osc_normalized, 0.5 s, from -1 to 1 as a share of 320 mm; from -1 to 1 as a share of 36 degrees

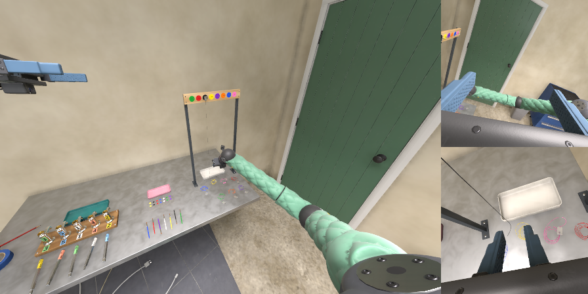R 926 -342 205, 66 11 -75, 4 -99 -10, 28. L 645 139 819, -2 -100 -7, -98 0 22, 110. Camera 141 -43 846, 79 -33 -51, -39 -92 0

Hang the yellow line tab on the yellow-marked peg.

[0.050, -0.013, -0.209, -0.055, 0.250, -0.508, 0.49, 0.000, 0.001, 0.000, 0.000, 0.000, 0.000, -1.00]
